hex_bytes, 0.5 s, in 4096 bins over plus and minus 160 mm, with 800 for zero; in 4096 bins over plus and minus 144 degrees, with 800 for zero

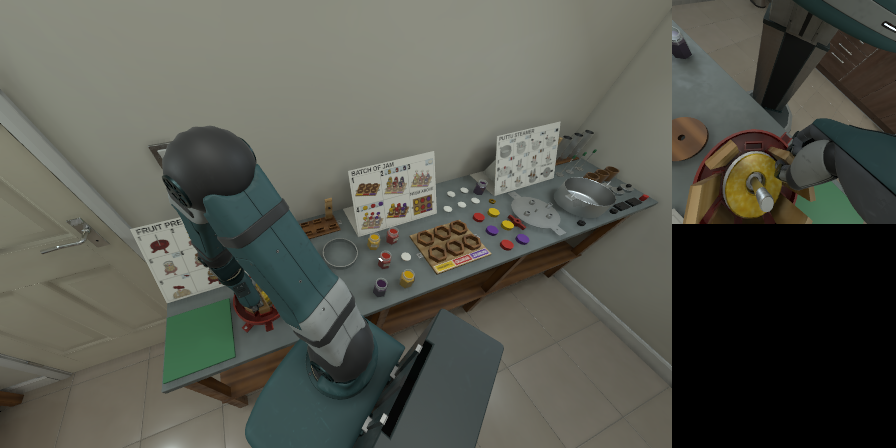R -249 726 354, -11 88 46, 40 46 -79, 0, tips 18 53 117, 23 54 76, 5 56 80. Base. Head -53 49. Camera 902, 0 75 66, 100 0 0

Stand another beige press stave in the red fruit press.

83C8BC82D85D7D6820FFF7F27C2824800800800800800800800800800800800
